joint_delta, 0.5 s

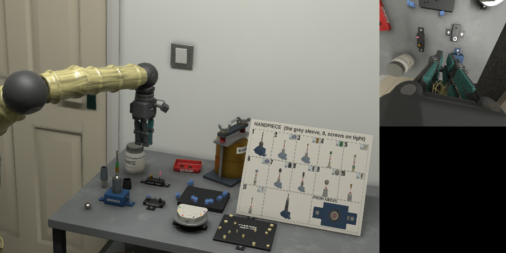R joints 138 37 54 99 -54 -83 83, 718 -173 218, 0 0 -100, -57 -82 0, 11. Torso joints 510. Base. Camera 562 -1902 896, 17 93 -34, 99 -16 5

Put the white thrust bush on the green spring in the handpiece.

R572574499568512447507497 B500500500
